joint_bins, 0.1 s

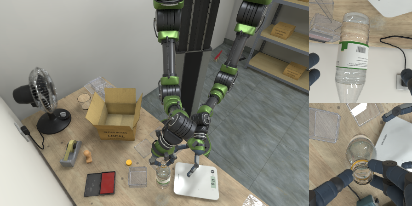R joints 6 37 85 -39 -106 -122, 659 -344 1096, 0 3 -100, -17 98 3, 17, tips 0 -16 144, 12 18 146, -12 18 146. L joints -41 21 74 -42 -36 -63, 627 -254 994, 44 -76 -47, 87 50 0, 109, tips 0 64 145, 12 -62 147, -12 -62 147. Torso joints 705. Camera 1039 -433 1867, -68 10 -72, 15 99 -1

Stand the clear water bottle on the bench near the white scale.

128 127 127 128 129 129 5 128 128 128 128 128 128 128 128 128 128 128 128 128 128 128 222 128 128 128 128 128 128 128 128 128 128
